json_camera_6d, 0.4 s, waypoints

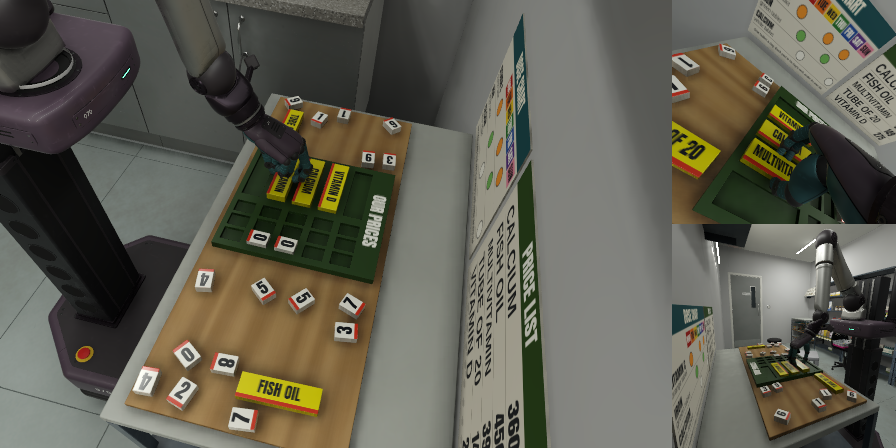R -99 -103 874, -7 61 79, 97 23 -9, 31, tips 15 24 124, 24 69 126, 7 70 125, -10 43 56, -22 42 51. Base. Camera 682, 7 -61 -79
{"arm": {"position": [-0.099, -0.103, 0.874], "rotation": [0.233, -0.760, 0.607, 0.970, 0.227, -0.088], "gripper": 0.031, "thumb": [0.015, 0.024, 0.124], "index": [0.024, 0.069, 0.126], "middle": [0.007, 0.070, 0.125], "ring": [-0.010, 0.043, 0.056], "little": [-0.022, 0.042, 0.051]}, "base": [0.000, 0.000, 0.000]}

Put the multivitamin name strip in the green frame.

{"arm": {"position": [-0.100, -0.102, 0.877], "rotation": [0.233, -0.760, 0.607, 0.970, 0.227, -0.088], "gripper": 0.016, "thumb": [0.017, 0.042, 0.120], "index": [0.023, 0.059, 0.123], "middle": [0.006, 0.062, 0.123], "ring": [-0.010, 0.043, 0.056], "little": [-0.022, 0.042, 0.051]}, "base": [0.000, 0.000, 0.000]}
